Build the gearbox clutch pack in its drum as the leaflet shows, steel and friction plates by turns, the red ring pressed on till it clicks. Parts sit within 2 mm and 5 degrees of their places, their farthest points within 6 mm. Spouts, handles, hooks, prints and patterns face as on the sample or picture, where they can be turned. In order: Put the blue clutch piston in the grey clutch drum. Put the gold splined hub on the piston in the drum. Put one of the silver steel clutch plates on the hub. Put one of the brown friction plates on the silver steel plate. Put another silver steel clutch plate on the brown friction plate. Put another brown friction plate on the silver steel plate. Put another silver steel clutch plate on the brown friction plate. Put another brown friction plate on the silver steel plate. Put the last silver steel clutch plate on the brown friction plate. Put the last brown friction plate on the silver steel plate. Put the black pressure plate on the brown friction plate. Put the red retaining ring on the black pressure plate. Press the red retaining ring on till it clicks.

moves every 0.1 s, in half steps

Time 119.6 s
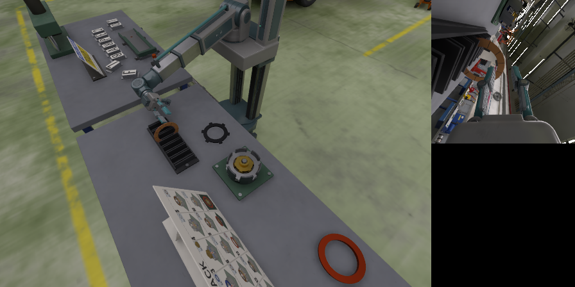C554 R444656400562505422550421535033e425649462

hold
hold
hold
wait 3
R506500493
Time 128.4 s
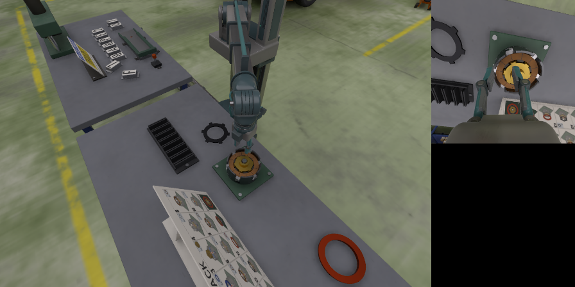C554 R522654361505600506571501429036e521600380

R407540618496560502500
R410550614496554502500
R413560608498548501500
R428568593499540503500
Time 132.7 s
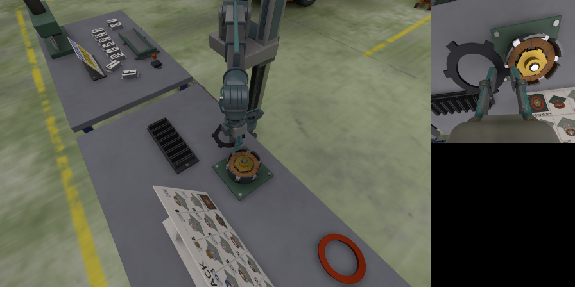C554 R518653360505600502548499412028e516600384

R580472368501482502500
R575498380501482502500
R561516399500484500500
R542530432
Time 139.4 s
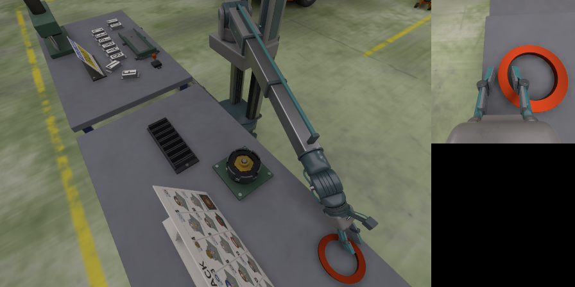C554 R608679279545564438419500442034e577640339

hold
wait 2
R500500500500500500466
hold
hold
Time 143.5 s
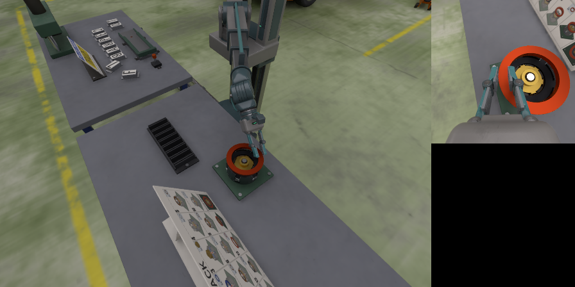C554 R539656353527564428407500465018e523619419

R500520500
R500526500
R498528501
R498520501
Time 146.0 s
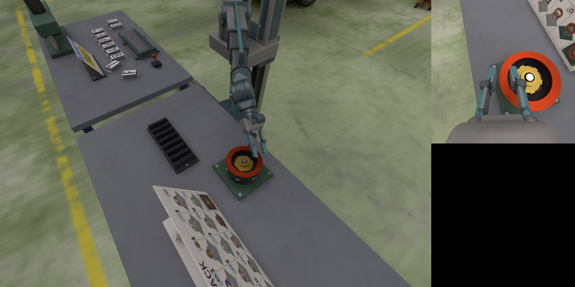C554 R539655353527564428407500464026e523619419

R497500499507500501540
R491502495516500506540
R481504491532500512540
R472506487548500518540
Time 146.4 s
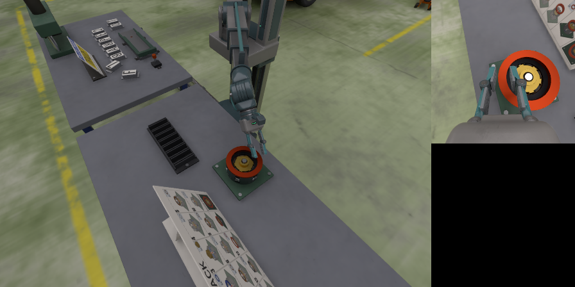C554 R538655352526569433407501464026e523616416

R465506485562500524540
R459506483570500527540
R456506485575500529540
R456504485575500529540
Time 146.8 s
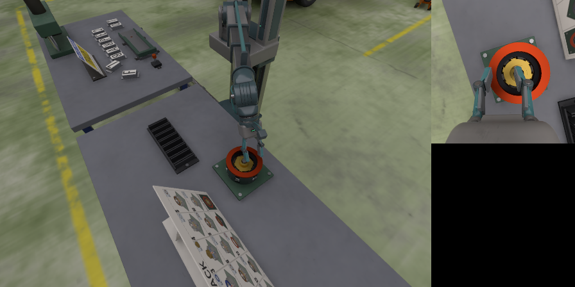C554 R532656350516590460407501464051e523607398

R458502486570500527540
R464504488562500524531
R473512490546500518500
R481520493532500512500
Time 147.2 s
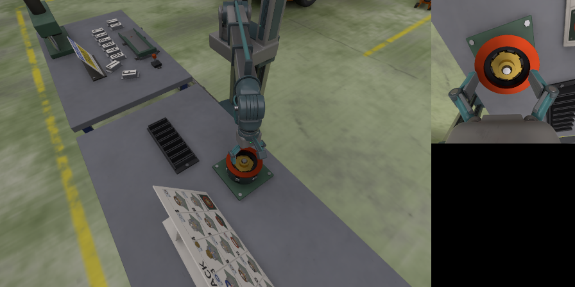C554 R526657348503600492407500464095e524603377

R489526496
R495528498
hold
R500512500
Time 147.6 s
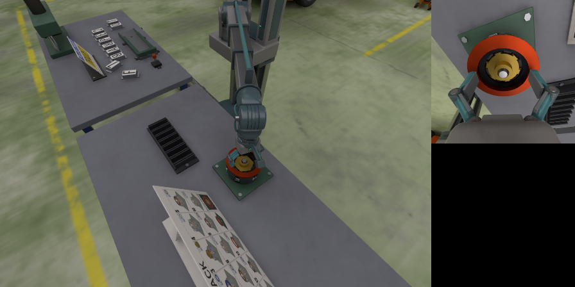C554 R525661347501600500407501464095e525606373

hold
hold
hold
R500504500
R500510500
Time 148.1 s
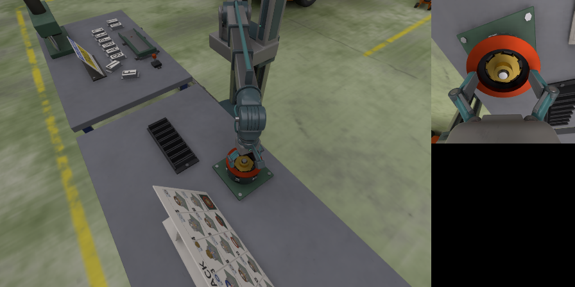C554 R525662347501600500407501464095e525607373

R500516500
R500520500
R500526500
R500532500
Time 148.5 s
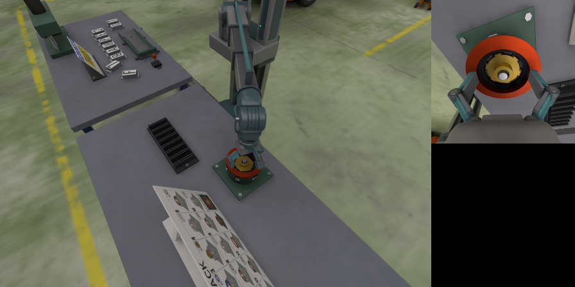C554 R525662347500600499407500464096e525607372

R500536500
R500542500
hold
hold
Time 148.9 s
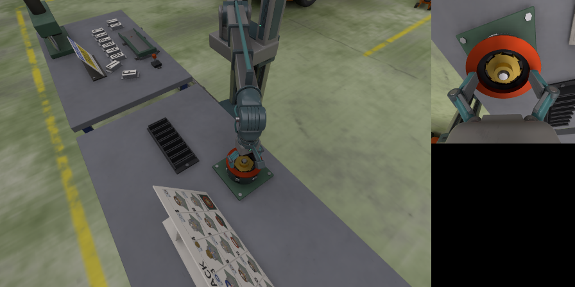C554 R525662347500600499407500464096e525608372

hold
R500528500
R500516500
R498496501502500499500
R498476501
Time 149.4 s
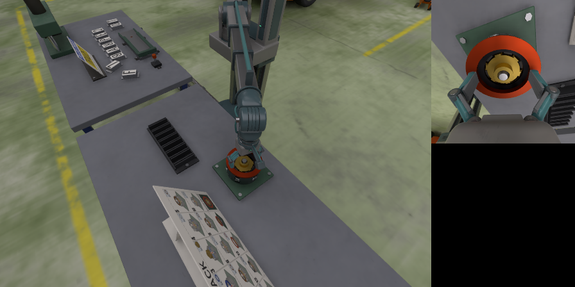C554 R525662347500600500407500464096e525607372

R498466501
R500460500
R501472502
hold
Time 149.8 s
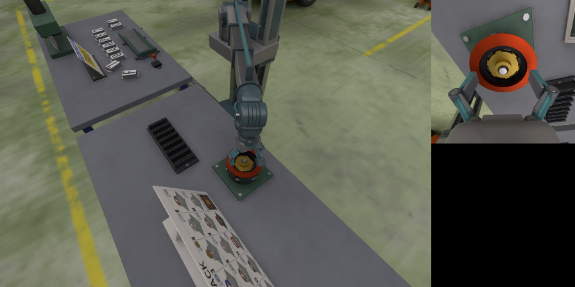C554 R525657347500600500407500464095e525603372

R500496500
hold
hold
hold
R489500496500500500460
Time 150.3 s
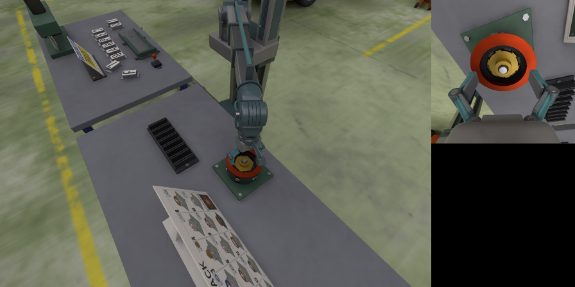C554 R525657347500600500407500464095e525602372

R478500490500500500460
R462500484500500500460
R453502480500500500460
R446502479501500502460
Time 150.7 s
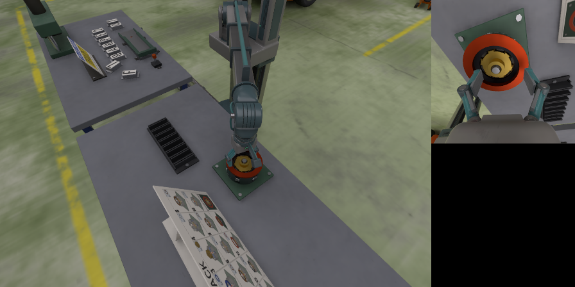C554 R520657346501600500407500464074e521602371

R445502477501500502460
R451500481501500502471
R462500484
hold
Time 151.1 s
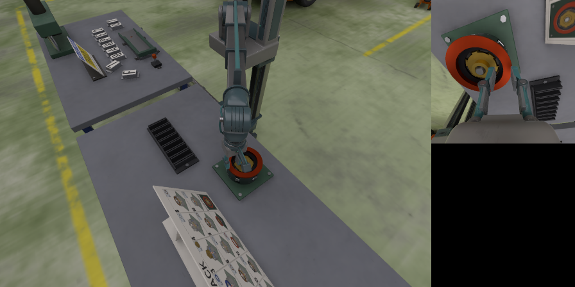C554 R513657342500600500407500464030e514602367

hold
R495500498
hold
hold
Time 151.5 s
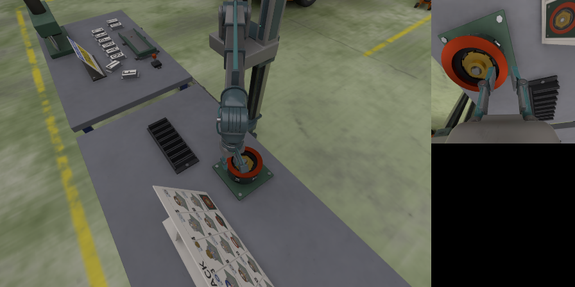C554 R511657342500600500407500464030e513602367

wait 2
R500508500
R501514502497500499500
R501518502
R501518502
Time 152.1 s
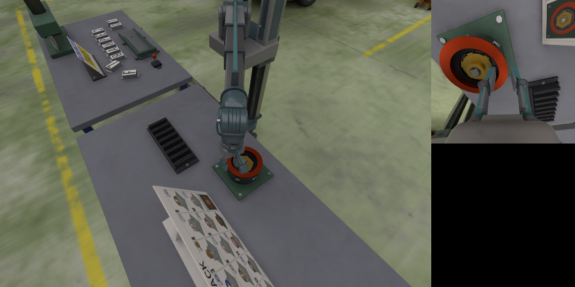C554 R511658342500600500407500464030e513604367

hold
R500508500
hold
hold
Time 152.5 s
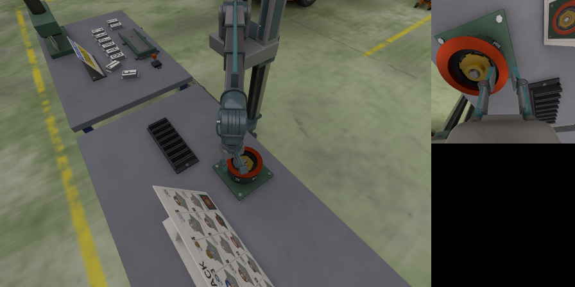C554 R511660342500600499407500464030e513605367

hold
R500500500500500500485
hold
hold
hold
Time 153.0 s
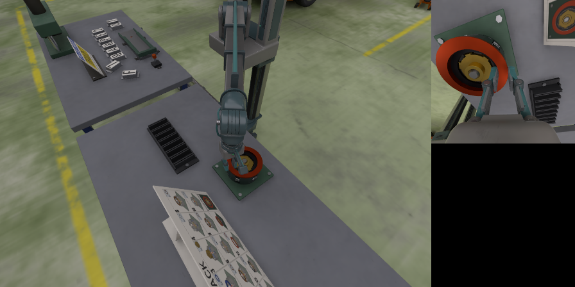C554 R511660342500600499407500464019e513605367

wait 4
R500498500
R500496500
hold
hold
hold
R500496500500502500511
hold
hold
hold
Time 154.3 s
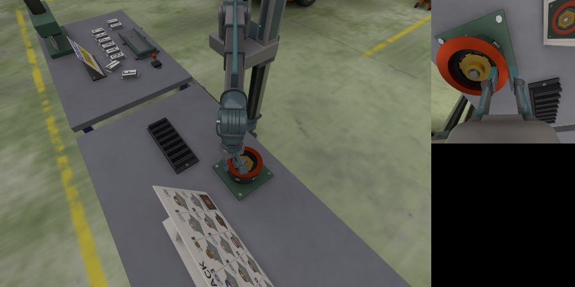C554 R511660342500600499406500465027e513605367

hold
hold
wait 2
R500486500
R500472500
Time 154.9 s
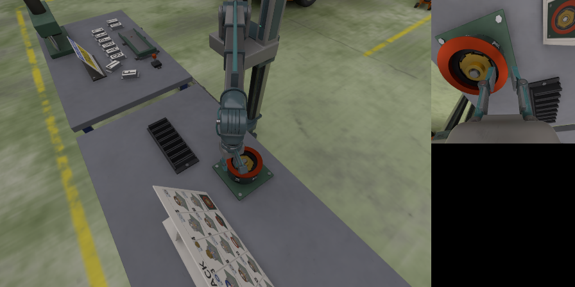C554 R511659342500600499406500465030e513605367

R500462500
R500464500
R500476500
R500486500
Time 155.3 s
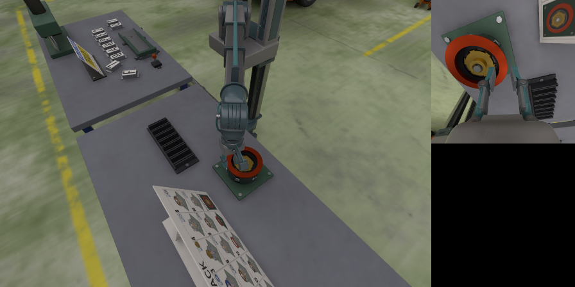C554 R511654342500600499406500465030e513600367

hold
hold
hold
R501488502500500500540
R501474506497500499540
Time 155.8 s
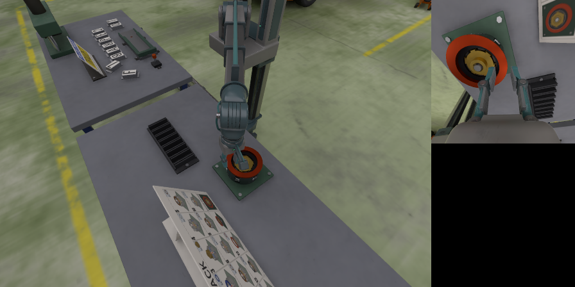C554 R511653342500600499406500465030e513599367

R502452523489500501540
R501436541478500501540
R503424560469500503540
R504420571464500503540
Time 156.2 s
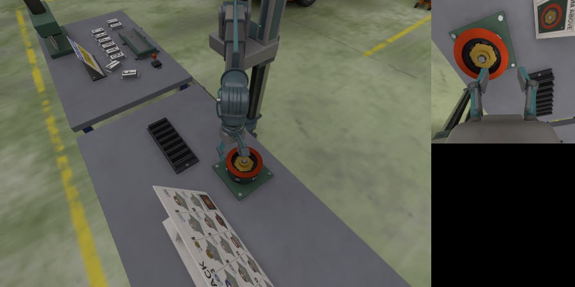C554 R512645347500600491406496465064e513592377

R505426568464500503532
R503436560470500501500
R503452545477500502500
R501468530485500500500
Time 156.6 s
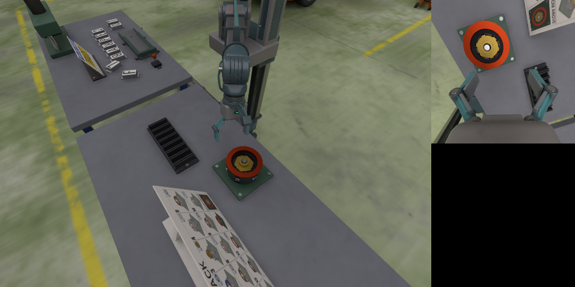C554 R512634357498597474406489466096e515585396

R501482517
R502492508496500500500
hold
hold
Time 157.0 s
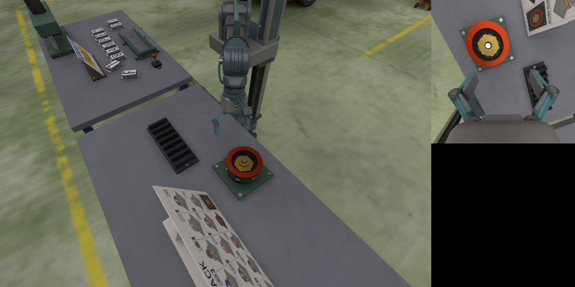C554 R512632359498595470406488467096e515583400

R500500500
hold
hold
hold
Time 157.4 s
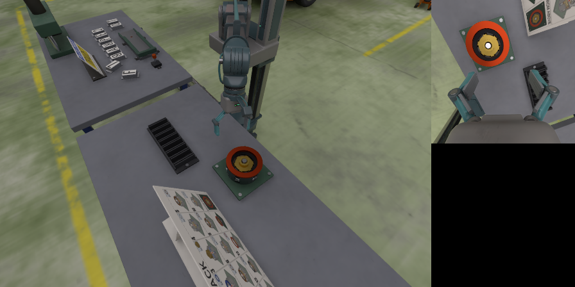C554 R512632359498595470406488467096e515583400

hold
hold
hold
hold
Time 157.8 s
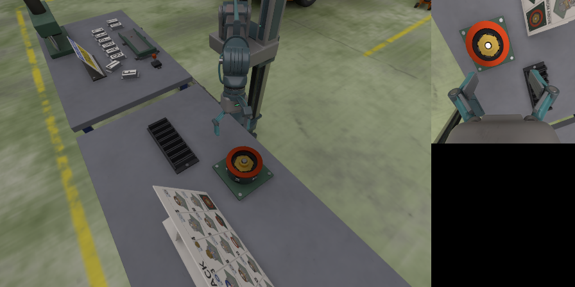C554 R512632359498595470406488467096e515583400

done
